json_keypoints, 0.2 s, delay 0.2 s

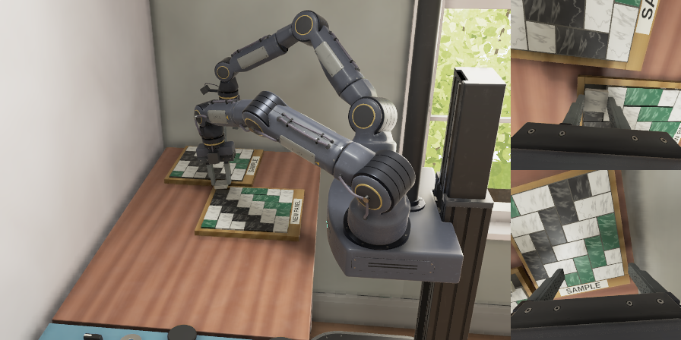R 523 -449 111, 0 0 -100, -17 -99 0, 110. L 510 -199 53, -12 0 -99, -99 0 12, 38. Base. Camera 189 1340 864, 12 -89 -44, -99 -13 -2
{"right": {"points": [523.1, -448.2, 231.3, 534.2, -384.7, 111.1, 512.2, -512.3, 111.4]}, "left": {"points": [524.1, -199.0, 172.3, 481.1, -198.9, 56.6, 539.1, -198.8, 49.7]}, "base": [0.0, 0.0, 0.000]}

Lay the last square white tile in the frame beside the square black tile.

{"left": {"points": [521.0, -198.4, 156.0, 484.0, -198.5, 39.1, 534.1, -198.4, 34.0]}}
